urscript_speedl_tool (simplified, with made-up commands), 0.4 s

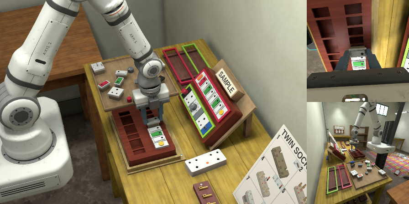R -68 1143 1244, 0 100 0, 96 0 28, 42. Base. Camera 1225, -4 65 76, 100 6 0

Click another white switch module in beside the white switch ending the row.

speedl(in_tool([0.000, -0.001, 0.055, 0.00, 0.00, 0.00]), a=5)
rq_move(180)
set_base([0.000, 0.000, 0.000])
